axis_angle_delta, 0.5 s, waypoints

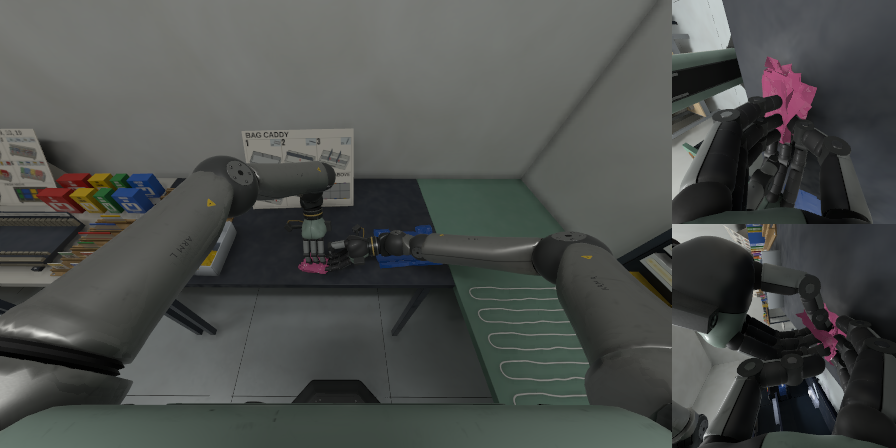R 531 44 833, 0 98 -21, 0 -21 -98, 19, tips 0 27 111, 23 65 146, 0 64 147, -23 63 147. L 538 60 788, -47 -7 -88, 88 -14 -45, 0, tips 0 10 145, 23 -11 146, 0 -8 146, -23 -10 146. Base. Head 0 49. Camera 134 -1 1429, 66 0 -76, 0 -100 0

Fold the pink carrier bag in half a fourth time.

right position: -0.1 0.0 -0.1; rotation: -0.36 0.90 0.22 0.2; gripper: 2.0; thumb: 0.0 0.0 0.0; index: 0.0 0.2 0.1; middle: 0.0 0.1 0.0; ring: 0.0 0.3 -0.1
left position: 0.5 -0.1 -0.1; rotation: -0.65 -0.72 0.24 2.2; gripper: 2.0; thumb: 0.0 1.2 0.0; index: 0.0 -0.6 0.1; middle: 0.0 -1.2 0.1; ring: 0.0 -0.9 0.0
